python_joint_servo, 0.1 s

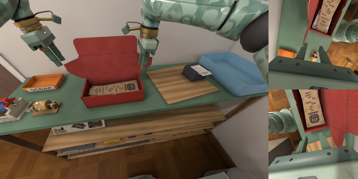R joints 122 26 -98 81 146 -107 -2, 562 -116 213, 1 12 -99, 100 0 1, 40. L joints 105 32 -64 62 145 -144 6, 614 249 239, 0 -17 -99, -99 -12 2, 40. Torso joints 253. Base. Head -10 46. Camera 182 -14 448, 69 -12 -72, -17 -99 0
right.servo_j([2.130, 0.459, -1.712, 1.406, 2.541, -1.872, -0.034])
right.gripper.move(0.040)
left.servo_j([1.840, 0.552, -1.123, 1.078, 2.535, -2.514, 0.101])
left.gripper.move(0.040)
torso.move(0.253)
base.move(0.000, 0.000, 0.000)
head.move(-0.168, 0.801)

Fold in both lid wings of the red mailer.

right.servo_j([2.140, 0.487, -1.691, 1.272, 2.607, -1.965, -0.129])
left.servo_j([1.847, 0.400, -1.045, 0.831, 2.419, -2.533, -0.100])
left.gripper.move(0.041)
